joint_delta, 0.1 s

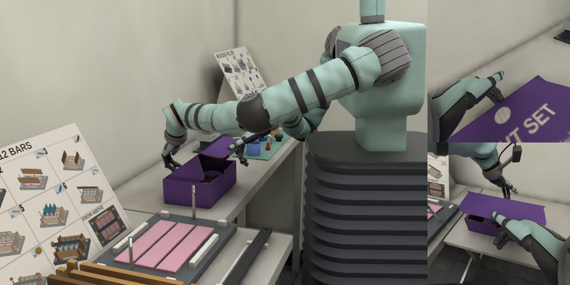R joints 23 14 -51 127 43 -124 148, 340 20 912, 5 58 -81, 84 -46 -29, 0, tips 62 73 71, 19 47 97, 4 52 104. L joints 68 18 -62 57 94 -67 52, 535 -44 874, -45 -27 -85, -87 37 34, 0, tips 55 -75 72, 19 -53 98, 4 -55 105. Torso joints 297. Base. Camera 359 1363 1335, 6 -96 -26, -100 -6 -1

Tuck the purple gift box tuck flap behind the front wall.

R506504530473531528483500t496501502i500502500m500500500 L498504498511500498507500t497498499i499509497m500512496 T499 B500500500
